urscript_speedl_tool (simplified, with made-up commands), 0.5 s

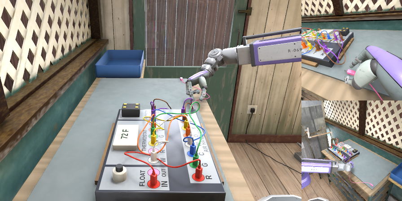R 194 407 960, 1 73 -68, -100 0 -1, 9, tips 15 28 122, 15 67 123, 6 36 86, -9 31 78, -18 32 70. Base. Camera 467, 0 40 92, 100 0 0

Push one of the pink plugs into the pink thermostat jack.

speedl(in_tool([-0.004, 0.001, 0.005, 0.00, 0.01, 0.00]), a=5)
rq_move(231)
set_thumb([0.000, 0.000, 0.000])
set_index([0.000, 0.000, 0.000])
set_middle([0.000, 0.000, 0.000])
set_ring([0.000, 0.000, 0.000])
set_little([0.000, 0.000, 0.000])
set_base([0.000, 0.000, 0.000])
